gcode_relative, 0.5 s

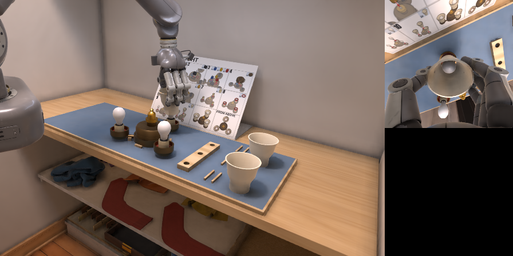R 629 196 149, 6 -5 -100, -10 -99 5, 68, tips 0 -45 175, 30 35 177, 0 46 178, -30 36 178. Base. Camera 77 -646 440, 57 73 -38, 80 -60 6

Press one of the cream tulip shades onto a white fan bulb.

G91 G1 X-2.3 Y0.2 Z-33.1 A-0.3 B-3.3 C0.0 S53.1
